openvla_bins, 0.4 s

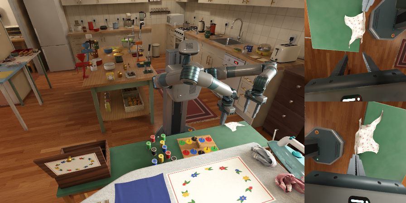R 521 158 1237, 4 84 54, 29 51 -81, 2. L 715 89 1220, 2 84 54, -46 -47 75, 60. Base. Camera 1633, -3 -84 -54

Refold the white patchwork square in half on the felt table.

128 128 128 127 129 127 31 129 129 127 128 128 128 113 128 128 128
